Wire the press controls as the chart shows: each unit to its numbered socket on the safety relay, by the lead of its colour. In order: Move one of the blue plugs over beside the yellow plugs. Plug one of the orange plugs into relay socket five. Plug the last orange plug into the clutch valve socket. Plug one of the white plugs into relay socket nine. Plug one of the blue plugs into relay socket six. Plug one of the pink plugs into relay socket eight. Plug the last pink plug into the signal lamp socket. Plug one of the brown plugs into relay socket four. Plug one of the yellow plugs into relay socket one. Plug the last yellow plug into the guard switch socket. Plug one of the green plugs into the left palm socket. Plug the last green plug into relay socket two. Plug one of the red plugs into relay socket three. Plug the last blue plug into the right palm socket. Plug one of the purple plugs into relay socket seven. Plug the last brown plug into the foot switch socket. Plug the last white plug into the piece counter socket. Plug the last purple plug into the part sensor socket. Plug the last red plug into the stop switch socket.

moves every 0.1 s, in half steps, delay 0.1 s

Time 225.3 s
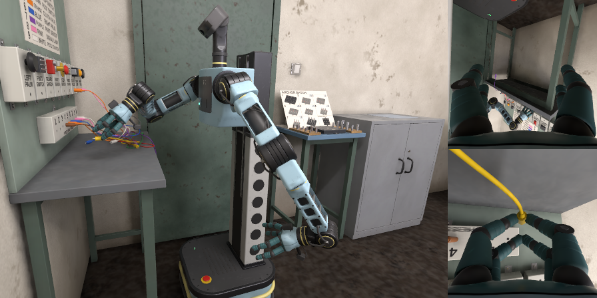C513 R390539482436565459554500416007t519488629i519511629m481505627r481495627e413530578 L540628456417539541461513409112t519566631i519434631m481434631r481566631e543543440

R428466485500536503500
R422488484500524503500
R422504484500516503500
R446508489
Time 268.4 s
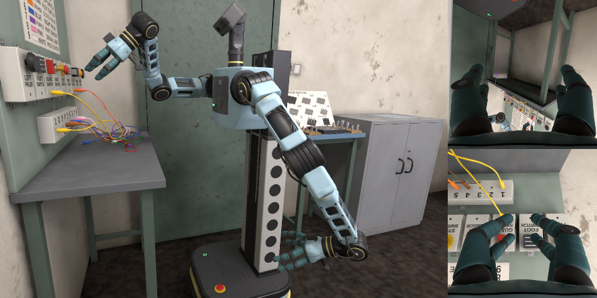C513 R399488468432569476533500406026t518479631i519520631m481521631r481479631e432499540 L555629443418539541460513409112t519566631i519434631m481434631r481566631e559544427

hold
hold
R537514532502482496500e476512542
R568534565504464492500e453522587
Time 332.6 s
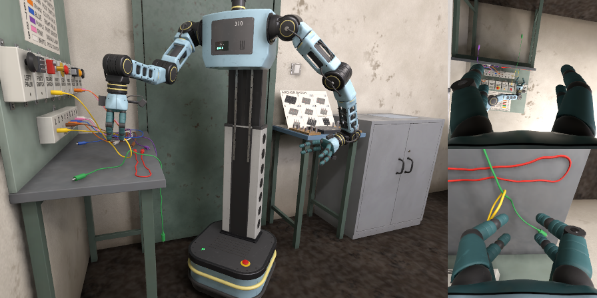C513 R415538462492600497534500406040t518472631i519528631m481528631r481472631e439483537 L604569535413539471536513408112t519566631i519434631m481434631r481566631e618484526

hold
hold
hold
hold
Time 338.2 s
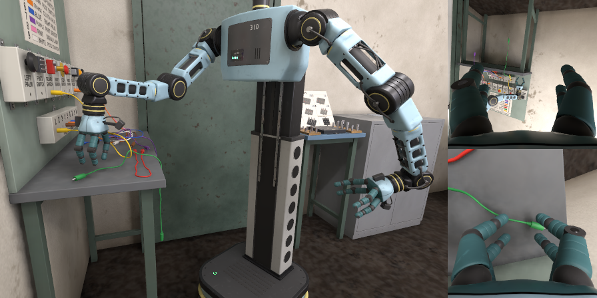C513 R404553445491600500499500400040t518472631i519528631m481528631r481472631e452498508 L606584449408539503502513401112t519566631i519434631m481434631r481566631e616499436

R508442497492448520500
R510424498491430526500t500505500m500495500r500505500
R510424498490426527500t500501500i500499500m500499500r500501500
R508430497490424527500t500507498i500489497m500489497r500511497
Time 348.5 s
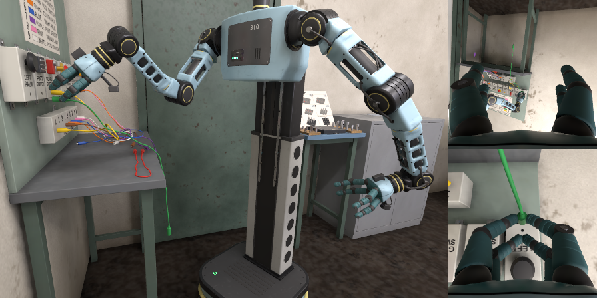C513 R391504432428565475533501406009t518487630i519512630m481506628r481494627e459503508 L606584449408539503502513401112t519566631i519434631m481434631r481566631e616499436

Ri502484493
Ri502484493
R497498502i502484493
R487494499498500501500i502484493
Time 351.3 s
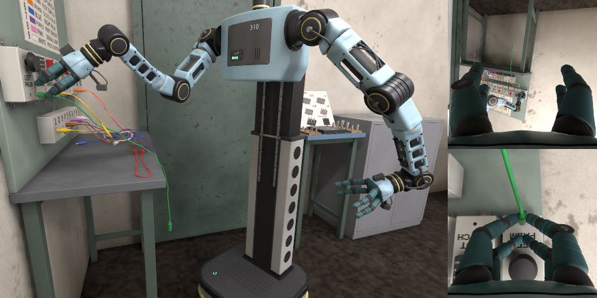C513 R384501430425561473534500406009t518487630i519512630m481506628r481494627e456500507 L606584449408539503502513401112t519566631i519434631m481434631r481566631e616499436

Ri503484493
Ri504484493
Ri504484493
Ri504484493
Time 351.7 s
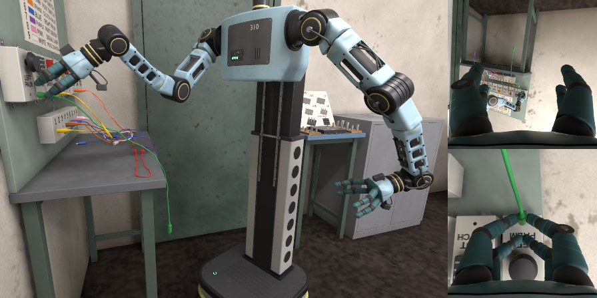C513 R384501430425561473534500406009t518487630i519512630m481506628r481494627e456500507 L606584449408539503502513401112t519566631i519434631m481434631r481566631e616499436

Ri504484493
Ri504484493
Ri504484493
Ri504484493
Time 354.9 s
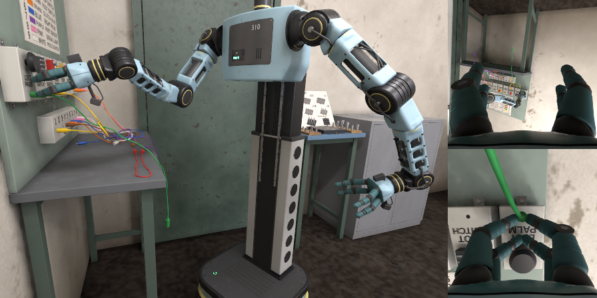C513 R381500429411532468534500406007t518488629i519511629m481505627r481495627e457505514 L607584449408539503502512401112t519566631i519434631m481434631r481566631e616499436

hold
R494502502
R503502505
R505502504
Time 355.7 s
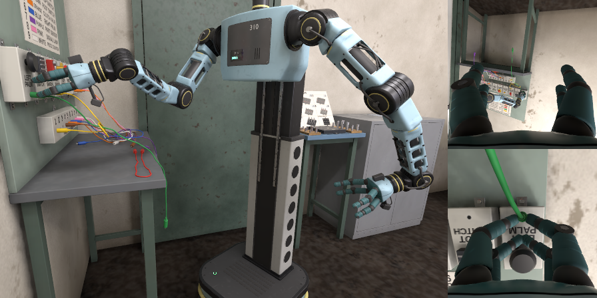C513 R381501429410531468534500406007t518488629i519512629m481505627r481495627e457506515 L606584449408539503502513401112t519566631i519434631m481434631r481566631e616499436

Ri499478488m500485491r500515491
Rt500517492i499474485m500481488r500519489
Rt500511495i499483492m500489494r500511494
R500498503t500504498i500493497m500496498r500504498
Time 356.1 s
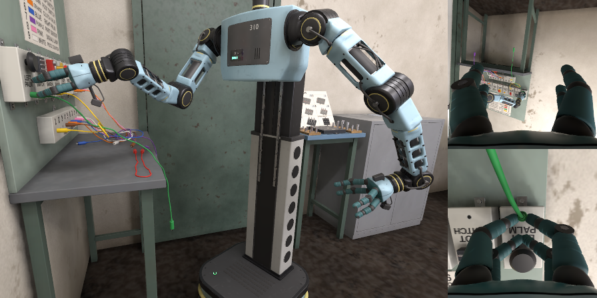C513 R381501429410531468534500406008t519488630i519512630m481505628r481495627e457506515 L606584449408539503502513401112t519566631i519434631m481434631r481566631e616499436

Rt500499500i500501500m500501500r500499500
Rt500497500i500503500m500503500r500497500
Rt500496500i500505500m500504500r500496500
Rt500493500i500507500m500509501r500491501
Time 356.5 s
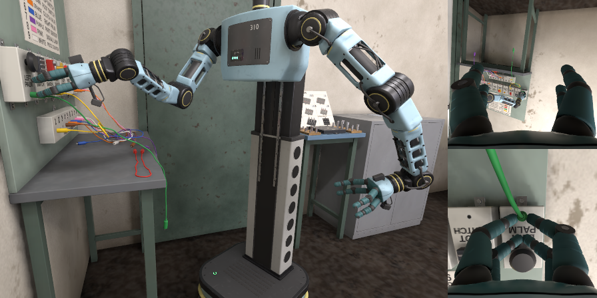C513 R381501429410531468534500406012t518486630i519514630m481507628r481493628e457506515 L606584449408539503502513401112t519566631i519434631m481434631r481566631e616499436

Rt500494501i500506501m500510503r500490503
R510494507503500490500t500496501m500510503r500490503
R520488511507500478500
R529482514511500470500m500504501r500496501
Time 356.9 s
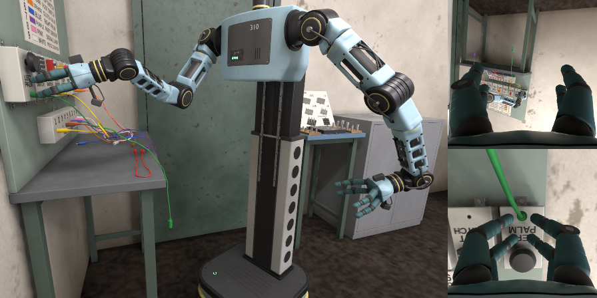C513 R382500429411532468534500406025t518479631i519520631m481516630r481484630e458506514 L606584449408539503502513401112t519566631i519434631m481434631r481566631e616499436

R532480514513502466500
R540474516513502464500m500502500r500498500
R550464519513500464500
R562450525512500465500
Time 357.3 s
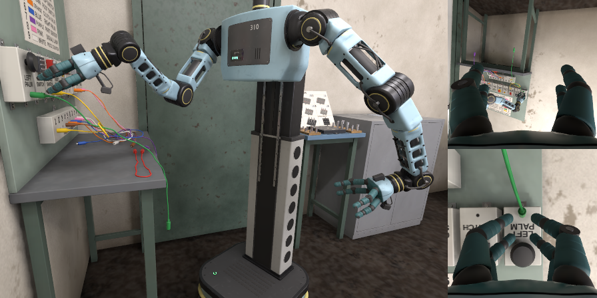C513 R388498431419551471533500406026t518479631i519521631m481520631r481480631e458504510 L606584449408539503502513401112t519566631i519434631m481434631r481566631e616499436

R568442528513500466500
R552456522509502474500
R528474512
hold
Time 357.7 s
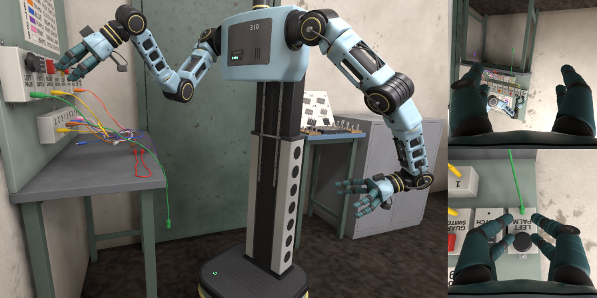C513 R399489435431568475534500406026t518479631i519521631m481521631r481479631e459499503 L606584449408539503502513401112t519566631i519434631m481434631r481566631e616499436

R501498504
R500500503500500500500
hold
hold
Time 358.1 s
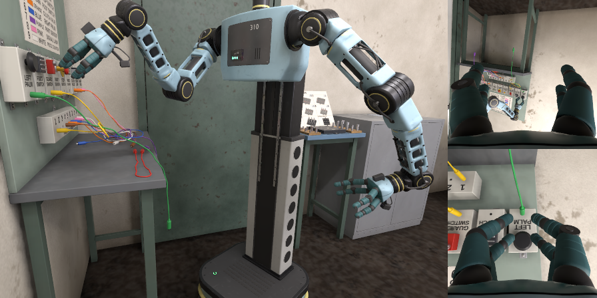C513 R400489435432569476533500406026t518479631i519521631m481521631r481479631e459499503 L606584449408539503502513401112t519566631i519434631m481434631r481566631e616499436

hold
hold
hold
hold
R501508504e503510498 L500508503e500510500
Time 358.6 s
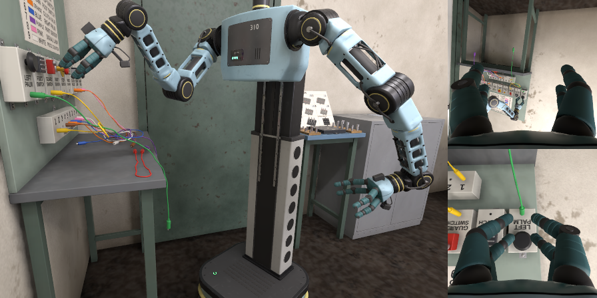C513 R400489435432569476533500406026t518479631i519521631m481521631r481479631e459499503 L606584449408539503502513401112t519566631i519434631m481434631r481566631e616499436

R501522504e503524498 L500524503e500524500
R501536504e502538499 L500538503e500538500
R500540503e499540498 L501540502e500540497
R500530503e499532498 L501530502e500532497
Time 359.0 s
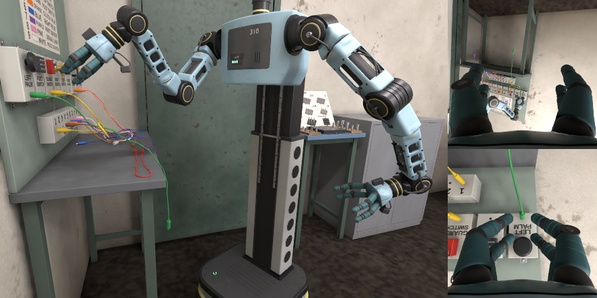C513 R400493435432569476533500406026t518479631i519521631m481521631r481479631e460503503 L606588449408539503502513401112t519566631i519434631m481434631r481566631e616502436

Le499516498
hold
hold
hold
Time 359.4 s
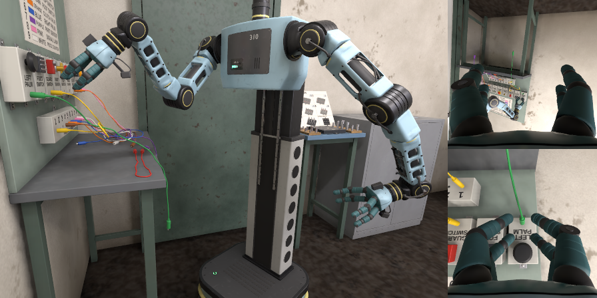C513 R400496435432569476533500406026t518479631i519521631m481521631r481479631e460507503 L606591449408539503502513401112t519566631i519434631m481434631r481566631e616506435

hold
hold
Re467492519
Re431480537
Re406466551
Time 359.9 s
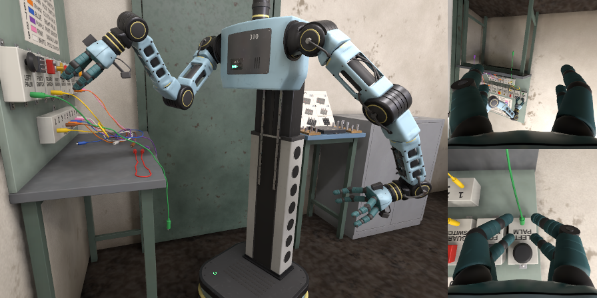C513 R400496435432569476533500406026t518479631i519521631m481521631r481479631e458506504 L606591449408539503502513401112t519566631i519434631m481434631r481566631e616506436

Re402452555
R498502504e406440554
Re414428548
R499502506500498497500e422420545
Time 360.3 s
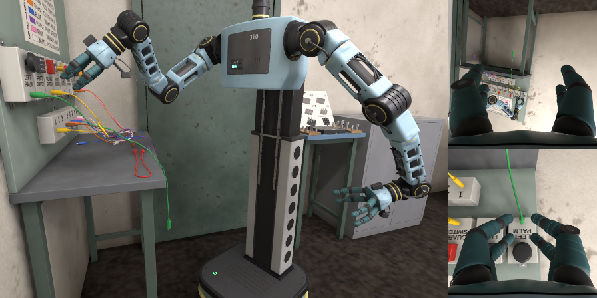C513 R400496435431568476533500406026t518479631i519521631m481521631r481479631e442499512 L606591449408539503502513401112t519566631i519434631m481434631r481566631e616506436

Re431414541
R499502508e451430532
R497502507499500496500e474456518
R499500506
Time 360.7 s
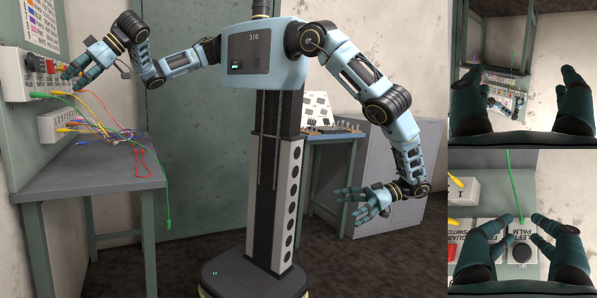C513 R400496435431568476533501406026t518479631i519521631m481521631r481479631e430485519 L606591449408539503502513401112t519566631i519434631m481434631r481566631e616506436

hold
hold
R503500505500502497500
R518512519498520490500
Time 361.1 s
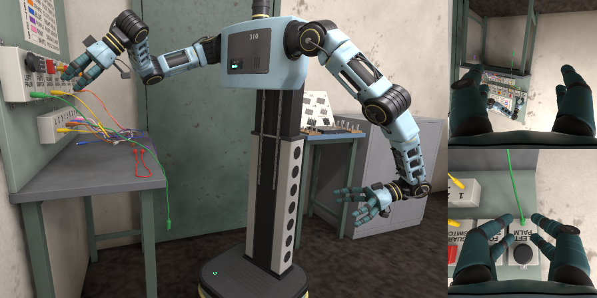C513 R400496435432569476533500406026t518479631i519521631m481521631r481479631e429483520 L606591449408539503502513401112t519566631i519434631m481434631r481566631e616506436

R536524533495540479500
R548532544492554471500
R553534548493558469500e513512484
R555536550491558467500e487470502
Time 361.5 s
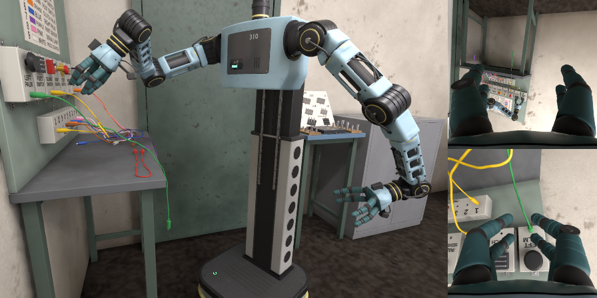C513 R405500440436575486515495401026t518479631i519521631m481521631r481479631e431485518 L606591449408539503502513401112t519566631i519434631m481434631r481566631e616506436

R551536552491560467500e472442512
R549536556493562466500e469436519
R549534556493562466500e478452518
R551534555493560466500e485472520
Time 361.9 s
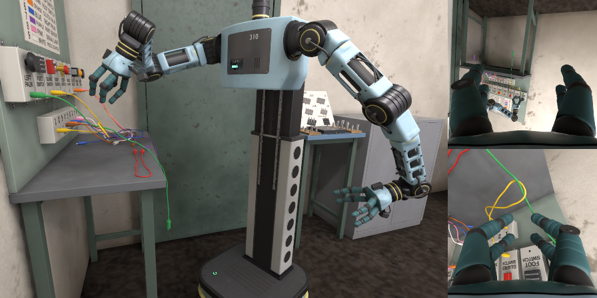C513 R415506449449586503478490403026t518479631i519521631m481521631r481479631e427479519 L606591449408539503502513401112t519566631i519434631m481434631r481566631e616506436

R552536554493560466500e488490525
R552538554493560466500e489496532
R551540552493560466500e488496538
R555546554488560472500e486500554
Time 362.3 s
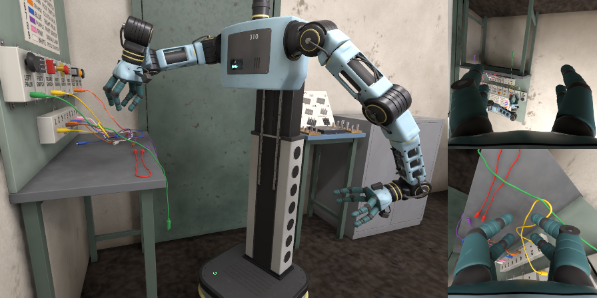C513 R424513458470595513443493418026t518479631i519521631m481521631r481479631e425476524 L606591449408539503502513401112t519566631i519434631m481434631r481566631e616506436

R563554558484562477500e489512564
R570562561480564485500e495526572
R573568561479564488500
R574570560479564491500
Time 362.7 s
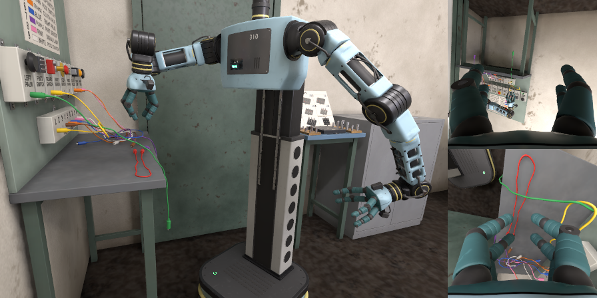C513 R435522467488599511416496445026t518479631i519521631m481521631r481479631e423477534 L606591449408539503502513401112t519566631i519434631m481434631r481566631e616506436

R574572560477564492500
R574572560477562492500
R574572560477562492500
R572574557477562492500
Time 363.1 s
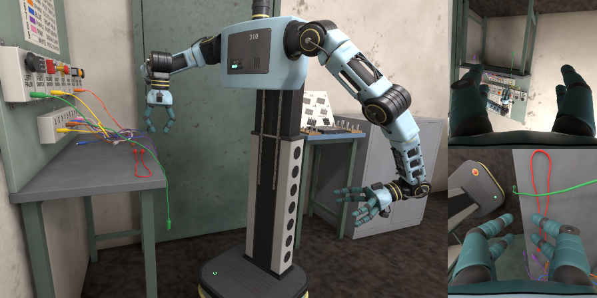C513 R449535477495600501402495482026t518479631i519521631m481521631r481479631e425484548 L606591449408539503502513401112t519566631i519434631m481434631r481566631e616506436

R566580552475560493500
R552594542475550496500
R536608531476536500500
R520620518475522503500e529530538
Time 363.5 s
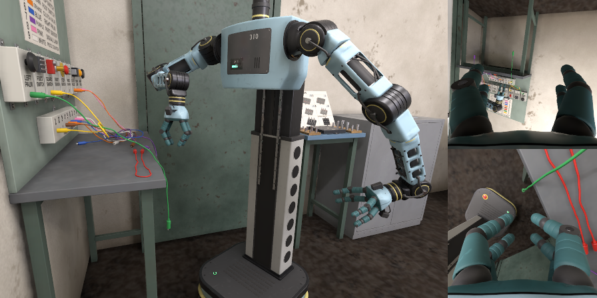C513 R460550486496599487402498519026t518479631i519521631m481521631r481479631e429490561 L606591449408539503502513401112t519566631i519434631m481434631r481566631e616506436

R509628509476514507500e528532526
R500632503474510508500e530536515
R497634502475510510500e534544510
R496636501474510508500e540550504
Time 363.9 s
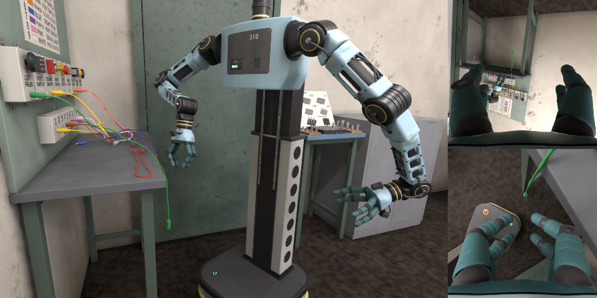C513 R462572487491596474405499531026t518479631i519521631m481521631r481479631e435496566 L606591449408539503502513401112t519566631i519434631m481434631r481566631e616506436

R496636501475508510500
R497634500475508510500e565566505
R497634500475508510500e587576509
R494634499475510510500e610580510
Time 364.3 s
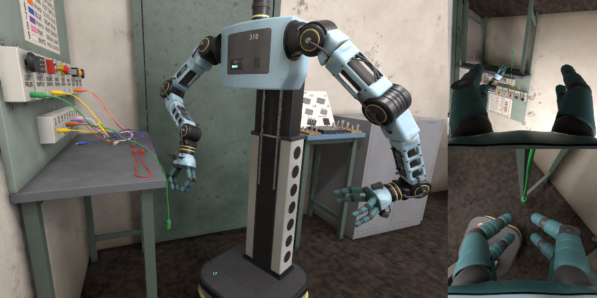C513 R462596486484591461407499537026t518479631i519521631m481521631r481479631e443506567 L606591449408539503502513401112t519566631i519434631m481434631r481566631e616506436

R496628501477508509500e624576503
R499590508485506506500
hold
R499514506
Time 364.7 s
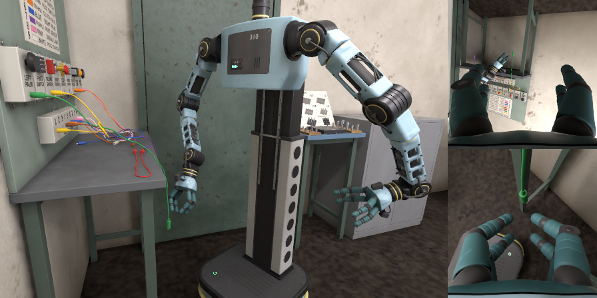C513 R461618486478584450409501542026t518479631i519521631m481521631r481479631e462519567 L606591449408539503502512401112t519566631i519434631m481434631r481566631e616506436

hold
R497502500
R496502498500500503500
R490506485495500506500
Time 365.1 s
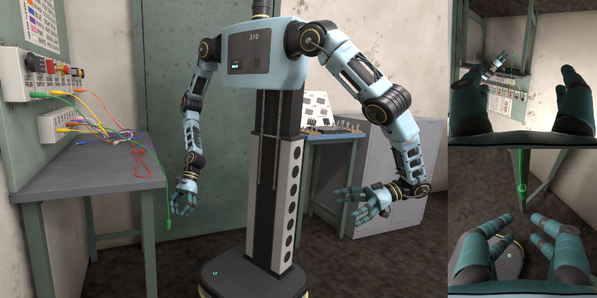C513 R461619487477583450409500542026t518479631i519521631m481521631r481479631e464519567 L606591449408539503502513401112t519566631i519434631m481434631r481566631e616506436

R485512472489500512500e547522487
R481514462486500515500e567528480
R480516465486500515500e574528477
R484512470489500512500e556522475
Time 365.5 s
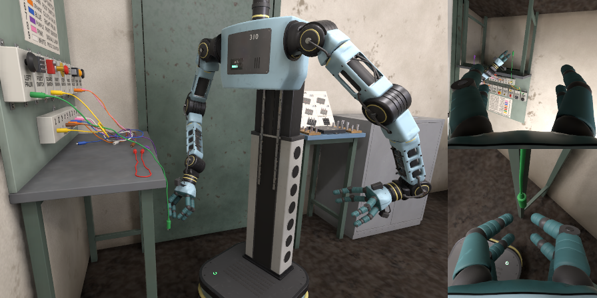C513 R459621482472579445409497542026t518479631i519521631m481521631r481479631e470523565 L606591449408539503502512401112t519566631i519434631m481434631r481566631e616506436

R487508475e537514476
R487502478e519510479
R488500479
R492500486
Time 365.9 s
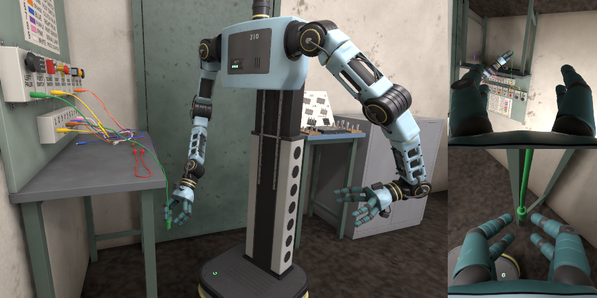C513 R456623477468575442410495542026t518479631i519521631m481521631r481479631e478525561 L606591449408539503502513401112t519566631i519434631m481434631r481566631e616506436

R495500493 L498498501
hold
hold
hold
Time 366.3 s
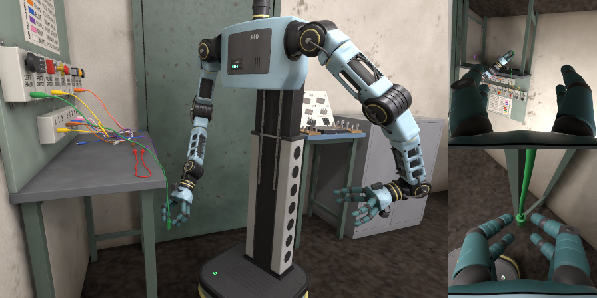C513 R455623475468575442410494543026t518479631i519521631m481521631r481479631e478526559 L606591449408539503502513401112t519566631i519434631m481434631r481566631e616506436

hold
hold
R500502500
R499502498
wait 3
Rt500511500i500490500m500489500r500511500
Rt500506498i500491497m500491497r500509497
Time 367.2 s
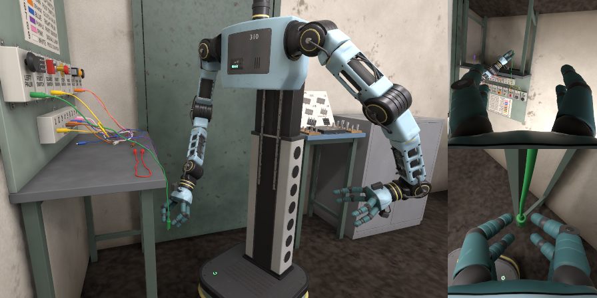C513 R455623475468575442410494543026t518479631i519521631m481521631r481479631e478526559 L606591449408539503502513401112t519566631i519434631m481434631r481566631e616506436

Rt500503500i500496500m500497500r500503500
Rt500504500i500499500m500496500r500504500
Rt500498501i500502501m500498502r500501502
Rm500497501
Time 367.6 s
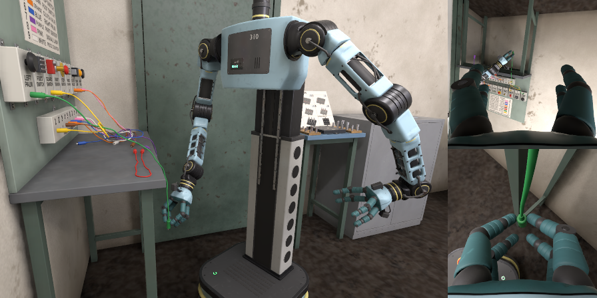C513 R455623475468575442410494543014t518485631i519515630m481515630r481486630e478526559 L606591449408539503502513401112t519566631i519434631m481434631r481566631e616506436

Rt500502499i500497499m500498499r500501499
Rt500514495i500481492m500483492r500517492
Rt500524489i500468482m500471482r500529482
Rt500502499i500496499m500497499r500503499
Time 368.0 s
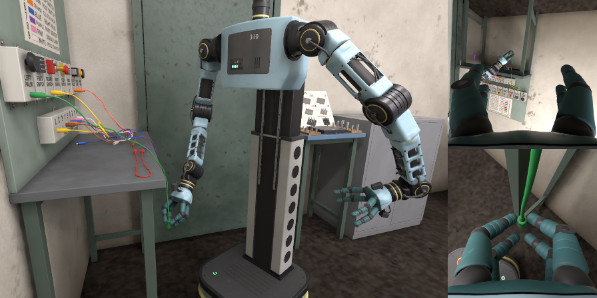C513 R455623475468575442410494543010t518487630i519513630m481509630r481490630e478526559 L606591449408539503502513401112t519566631i519434631m481434631r481566631e616506436

Rt500510495i500482491m500487493r500513494
Rt500519489i500469481m500475483r500525484
Rt500523487i500465477m500470479r500530479
Rt500523487i500465477m500470478
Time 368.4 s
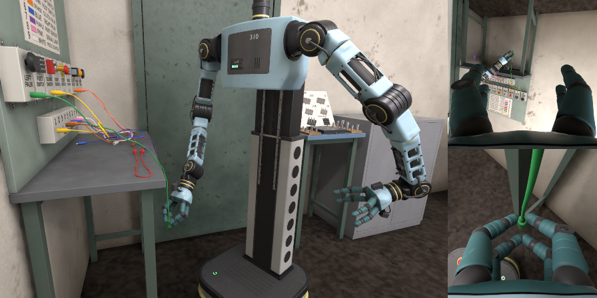C513 R455623475468575442410494543008t518488630i519512630m481505628r481495628e478526559 L606591449408539503502513401112t519566631i519434631m481434631r481566631e616506436

Rt500522488
Rt500517492i500472483m500477485r500522485
Rt500511496i500480490m500485492r500515492
Rt500508498i500484493m500489495r500511495
